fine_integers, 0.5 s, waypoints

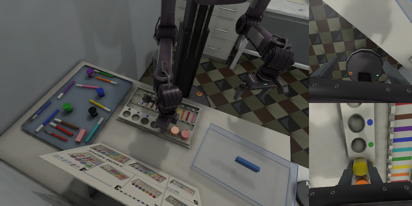R 504 -293 40, 0 0 -100, -85 52 0, 33. L 433 95 98, 0 0 -100, 0 -100 0, 110. Base. Camera 813 -396 670, -57 10 -82, 14 99 2
50350,-29285,3975,15369,-27384,-26,3340,43257,9494,9844,-31408,-1,25,11000,0,0,0

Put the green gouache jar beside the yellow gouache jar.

50373,-29317,3939,15362,-27364,-15,4540,43324,9487,9815,-31413,-2,39,11000,2,3,1
